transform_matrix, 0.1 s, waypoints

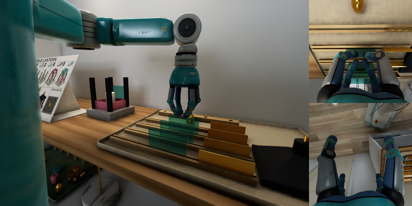R 354 -246 1051, 0 0 -100, 50 86 0, 126, tips 0 -73 123, 72 0 123, 0 72 123, -72 0 123. L 442 321 876, 0 0 -100, 92 -39 0, 17, tips 0 15 123, 15 0 123, 0 -15 123, -15 0 123. Base. Head 51 12. Camera 136 73 986, 61 76 -21, 78 -63 0
right matrix: -0.863 0.505 0.002 0.354 0.505 0.863 0.001 -0.246 -0.002 0.002 -1.000 1.051; gripper: 0.126; thumb: 0.000 -0.073 0.123; index: 0.072 0.000 0.123; middle: 0.000 0.072 0.123; ring: -0.072 0.000 0.123
left matrix: 0.387 0.922 -0.002 0.442 0.922 -0.387 -0.001 0.321 -0.002 -0.001 -1.000 0.876; gripper: 0.017; thumb: 0.000 0.015 0.123; index: 0.015 0.000 0.123; middle: 0.000 -0.015 0.123; ring: -0.015 0.000 0.123
base: 0.000 0.000 0.000
head: 0.895 0.212

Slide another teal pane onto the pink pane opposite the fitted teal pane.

right matrix: -0.867 0.498 -0.001 0.353 0.498 0.867 -0.003 -0.246 0.000 -0.003 -1.000 1.051
left matrix: 0.388 0.922 -0.002 0.443 0.922 -0.388 -0.001 0.321 -0.002 -0.001 -1.000 0.862; gripper: 0.009; thumb: 0.000 0.012 0.123; index: 0.011 0.000 0.123; middle: 0.000 -0.012 0.123; ring: -0.011 0.000 0.123
head: 0.891 0.212
